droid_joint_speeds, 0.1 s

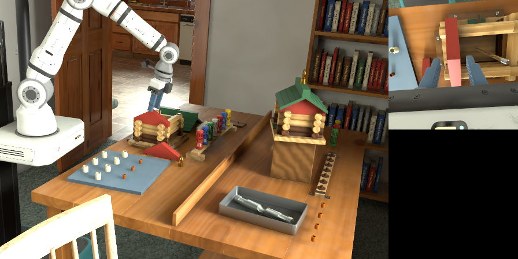R joints -17 21 106 7 67 20, 480 151 164, -25 4 -97, 12 99 0, 43. Torso joints 417. Base. Camera 1018 -1492 654, -21 93 -32, 97 24 6

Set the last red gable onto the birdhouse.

[0.35, 0.19, -0.34, -0.10, 0.18, -0.29, 0.61, 0.000, 0.000, 0.000, 0.00]
